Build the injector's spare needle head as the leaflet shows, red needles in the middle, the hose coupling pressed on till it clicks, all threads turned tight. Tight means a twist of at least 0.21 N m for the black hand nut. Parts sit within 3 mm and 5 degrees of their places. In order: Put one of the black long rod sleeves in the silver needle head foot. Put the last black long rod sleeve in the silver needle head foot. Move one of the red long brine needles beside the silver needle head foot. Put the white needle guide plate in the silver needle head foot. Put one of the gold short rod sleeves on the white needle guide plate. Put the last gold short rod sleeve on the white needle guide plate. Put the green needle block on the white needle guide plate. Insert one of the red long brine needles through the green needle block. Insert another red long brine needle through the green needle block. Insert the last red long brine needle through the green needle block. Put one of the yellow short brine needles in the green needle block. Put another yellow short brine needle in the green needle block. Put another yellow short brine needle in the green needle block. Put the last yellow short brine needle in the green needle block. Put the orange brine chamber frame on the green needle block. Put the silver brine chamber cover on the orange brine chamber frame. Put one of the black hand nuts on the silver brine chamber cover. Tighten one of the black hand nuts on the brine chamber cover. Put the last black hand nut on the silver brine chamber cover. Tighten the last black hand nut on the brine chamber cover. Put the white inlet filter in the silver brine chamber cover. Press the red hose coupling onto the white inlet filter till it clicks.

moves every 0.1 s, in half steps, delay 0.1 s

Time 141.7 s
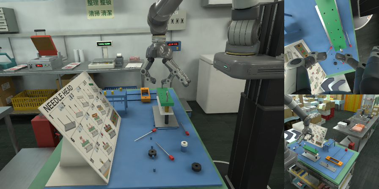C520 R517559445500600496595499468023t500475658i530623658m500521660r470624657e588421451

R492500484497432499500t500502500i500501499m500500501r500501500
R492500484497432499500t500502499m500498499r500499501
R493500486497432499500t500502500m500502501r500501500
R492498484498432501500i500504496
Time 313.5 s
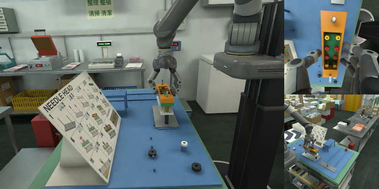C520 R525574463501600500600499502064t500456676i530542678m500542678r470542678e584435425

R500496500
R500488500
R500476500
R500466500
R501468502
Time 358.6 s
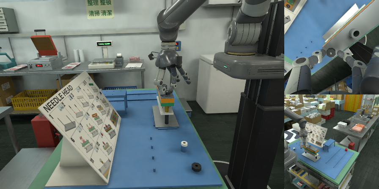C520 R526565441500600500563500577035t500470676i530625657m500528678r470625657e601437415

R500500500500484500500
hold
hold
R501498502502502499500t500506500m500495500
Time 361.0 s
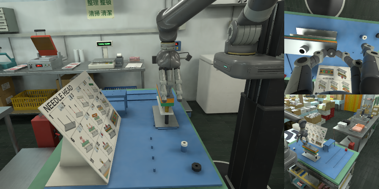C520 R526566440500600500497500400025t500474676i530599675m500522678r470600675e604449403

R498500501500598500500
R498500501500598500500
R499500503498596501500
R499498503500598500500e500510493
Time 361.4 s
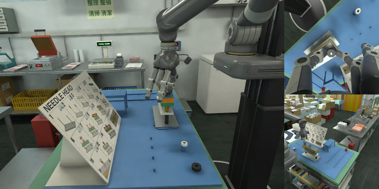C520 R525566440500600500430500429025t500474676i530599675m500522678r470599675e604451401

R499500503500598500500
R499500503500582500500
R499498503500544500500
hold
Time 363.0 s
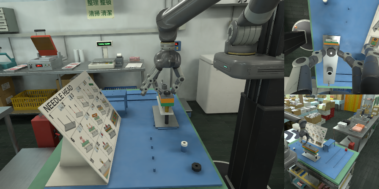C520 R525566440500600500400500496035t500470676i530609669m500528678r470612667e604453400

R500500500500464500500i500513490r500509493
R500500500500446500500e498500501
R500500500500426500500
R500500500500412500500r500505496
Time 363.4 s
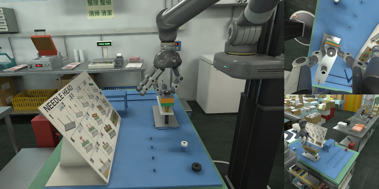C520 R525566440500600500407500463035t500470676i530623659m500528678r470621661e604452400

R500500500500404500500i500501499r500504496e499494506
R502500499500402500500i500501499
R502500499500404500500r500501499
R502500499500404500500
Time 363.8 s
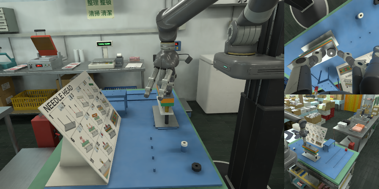C520 R525566440500600500455500411035t500470676i530624657m500528678r470624657e604451402

R501500502500402500500e499494506
R500500500500404500500
R502500499500404500500
R500498500500402500500
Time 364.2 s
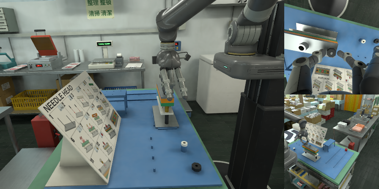C520 R526566440500600499528499404035t500470676i530624657m500528678r470625657e603448403

R501500502500404500500e500490507
R503500501500404500500
R503500501501404502500
R501500502500404500500
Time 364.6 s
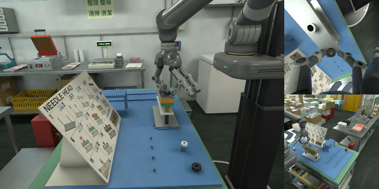C520 R526566440501600500586499449035t500470676i530624657m500528678r470625657e603446406

R499500503500404500500
R498500501500402500500e497486514
R501498502500402500500
R501498502498404501500
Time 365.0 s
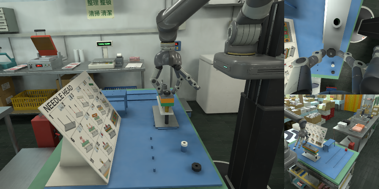C520 R526566440501600500598499521035t500470676i530624657m500528678r470625657e602442409

R501500502500404500500e495482518
R498500501500404500500
R500500500500414500500
R500500500500448500500
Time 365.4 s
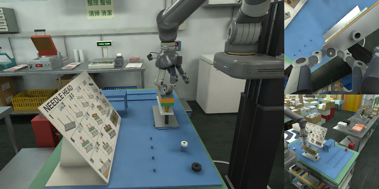C520 R526566440501600500559499581035t500470676i530624657m500528678r470624657e601438414

hold
hold
hold
R501500502498500501500t500505500m500495500
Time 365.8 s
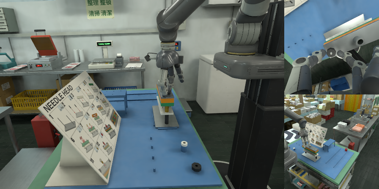C520 R526566440500600501546499589035t500470676i530624657m500528678r470624657e600436416

R501500502498502501500
R501500502500510500500t500505500m500495500
R500500500500520500500t500500499m500495500
R500500500500540500500t500499499m500495500e507512486
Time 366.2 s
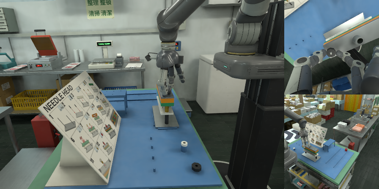C520 R526566440500600500551500586028t500472676i530624657m500523678r470624657e600436416

R501500502500558500500t500503499m500498499
R502500499500576500500t500507499i500497503m500494498r500497503
R501500497500590500500t500511498i500493506m500490496r500493506
R500500500500596500500t500511497i500493506m500488495r500493506
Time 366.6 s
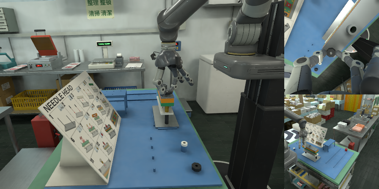C520 R526566440500600500586500552026t500473676i530623658m500522678r470623658e602439413

R500500500500598500500i500492506m500487495r500492506
R500500500500598500500i500492506r500492506e506522477
R500500500500596500500i500492506r500492506
R500500500500596500500i500492505r500492505
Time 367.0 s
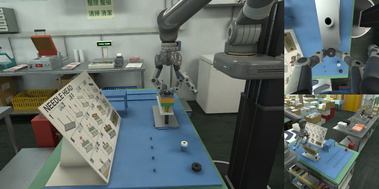C520 R526566440499600500598501479025t500474676i530613666m500522678r470613666e603443408

R500498500500596500500i500492505r500492505
R500500500500598500500i500492505r500493504
R500500500500598500500i500492505r500493504
R500498500499598498500e500516486
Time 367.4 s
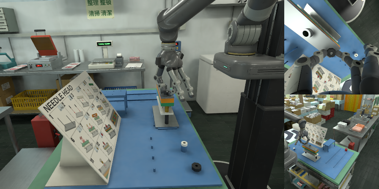C520 R526566440499600501558501418025t500474676i530604672m500522678r470604672e604447405

R498500501499596498500i500497501r500495502
R498500501500596500500
R498498501500598500500i500499500r500497501
R499500503500598500500i500497501r500496502
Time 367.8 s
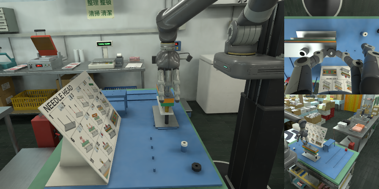C520 R526566440500600500487500401025t500474676i530599675m500522678r470598675e604450402

R499500503500598500500i500496502
R501498502500596500500e501512490
R499500503500596500500
R499500503500598500500
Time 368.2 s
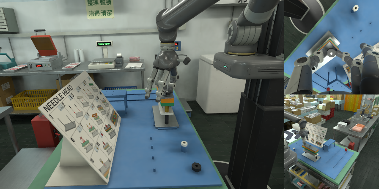C520 R525566440500600500424500436025t500474676i530595676m500522678r470594677e604452400

R499498503500598500500
R499500503500582500500
R501500502500544500500
hold
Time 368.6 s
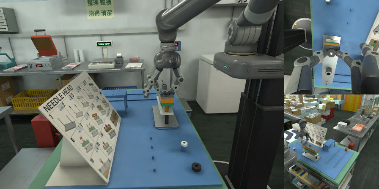C520 R525566440500600500400500495025t500474676i530595676m500522678r470594677e604453400

hold
Rt500507498m500488496
Rt500503499m500495498
Rt500499500m500501500
Rt500498500m500502500
Rt500497500m500503500
Rt500496500
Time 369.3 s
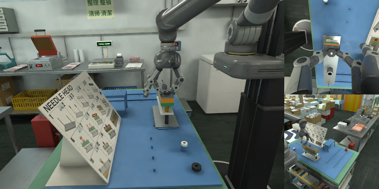C520 R526566440500600500400500496029t500473676i530595676m500525678r470594677e604453400

Rt500498500m500502500
Ri500512493m500502500r500513493
Ri500517491r500519490
R500500500500492500500t500499500i500523486r500523486e501504497
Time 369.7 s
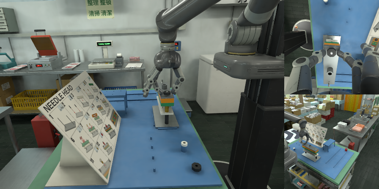C520 R526566440500600500400500496034t500470676i530601673m500527678r470601673e604453400

R500500500500482500500i500516489m500501500e501504497
R499498498500464500500i500509492r500510491
R499498498500446500500i500505496r500505495
R500500500500428500500i500505496r500505496
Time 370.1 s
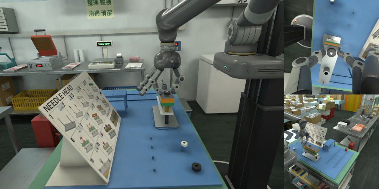C520 R525566440500600500403500476036t500469676i530618663m500528678r470619662e604453399

R501500502500412500500i500506494e498496504
R501500502500406500500r500508493
R502500499500404500500i500503497r500505496
R502500499500404500500e502494506
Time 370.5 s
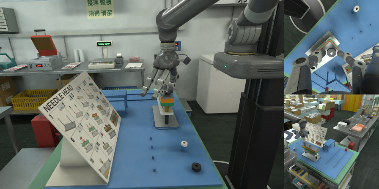C520 R526566440500600500439500421036t500469676i530623658m500528678r470624658e604451401

R500500500500404500500
R500500500500404500500
R502500499500404500500
R503500501500406500500e501492504
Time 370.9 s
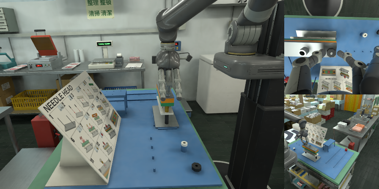C520 R526566440500600500508500400036t500469676i530625656m500528678r470625657e604449403

R501500502500406500500
R500500500500404500500
R500500500500404500500
R501500502501404502500
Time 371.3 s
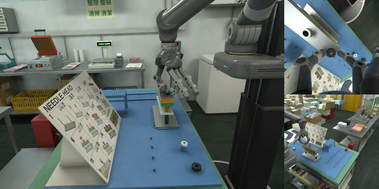C520 R526566440500600500573500432036t500469676i530625656m500528678r470625657e603447404

R501498502501404502500e502490511
R501498502500404500500
R501500502500404500500
R501500502500412500500
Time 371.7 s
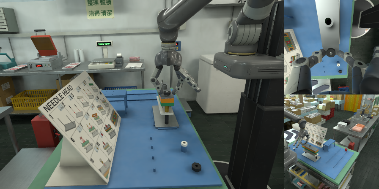C520 R526566440500600500600500499036t500469676i530625656m500528678r470625657e603444407

R500500500500446500500
hold
R500500500
hold
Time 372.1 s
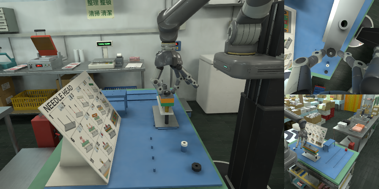C520 R526566440500600500595500532036t500469676i530625656m500528678r470625657e602441410

R500500500500500500500t500504500m500496500
Rt500505500m500495500
R500500500500502500500t500505500m500495500
R500500500500510500500t500499500m500495500
R500500500499522498500t500499500m500495500
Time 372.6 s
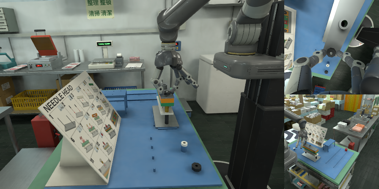C520 R526566440500600500595500531029t500472676i530625656m500524678r470625657e602441410

R500500500500540500500t500503499m500498499r500499501e502512489
R500500500500558500500t500507498i500496503m500494498r500496503
R499500498500576500500t500510497i500493506m500489495r500493506
R497500499500590500500t500510497i500493506m500488495r500493506
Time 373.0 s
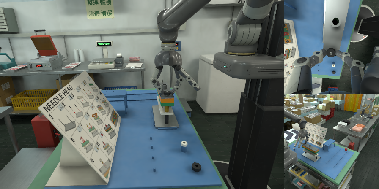C520 R526566440500600500600500502027t500472676i530624657m500522678r470624658e603443408

R500500500500594500500i500492506m500487496r500492506
R500498500500594500500i500492506r500492506e504516485
R500498500500596500500i500492505r500492506
R500500500500596500500i500492505r500492505
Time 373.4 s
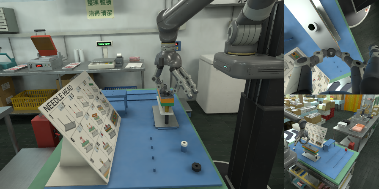C520 R526566440500600500578500437025t500474676i530614665m500522678r470614665e603446405

R498500501500596500500i500492505r500492505
R498500501500596500500i500492505r500492505
R498500501500596500500i500492505r500492504e502514489
R498498501500596500500i500491504
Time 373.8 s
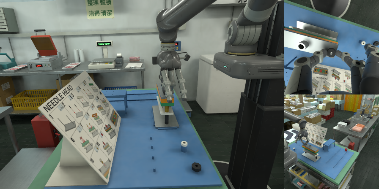C520 R526566440500600500515500401025t500474676i530605671m500522678r470605672e604449403

R499500503500596500500i500492504r500496502
R499500503500596500500r500495502
R501500502500596500500e501512490
R501500502500596500500
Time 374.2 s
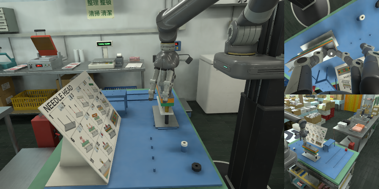C520 R525566440500600500445500417025t500474676i530595676m500522678r470598675e604451401

R499500503500594500500
R499500503500596500500
R501498502500584500500e501508494
R501500502500546500500
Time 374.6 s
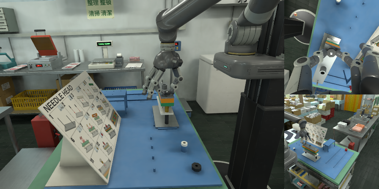C520 R525566440500600500403500476025t500474676i530595676m500522678r470595676e604453400

R501500502500514500500
hold
hold
Rt500505498m500491497
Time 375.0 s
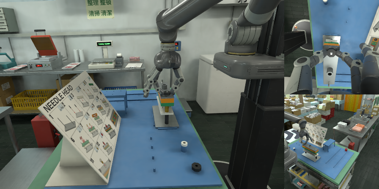C520 R525566440500600500400500497025t500474676i530595676m500522678r470595676e604454399

Rt500501500m500498500
Rt500499500m500501500
Rt500498500m500502500
Rt500496500m500503500
Rm500503500
Rt500499500
Ri500512494m500502500r500512494
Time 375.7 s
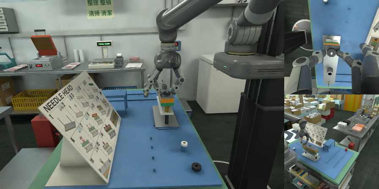C520 R526566440500600500400500496033t500470676i530595676m500526678r470595676e604454399

R500500500500496500500t500499500i500519489r500520489
R500500500500488500500i500519488r500520488
R500500500500476500500i500516489r500516489
R500498500500458500500i500511492r500511491
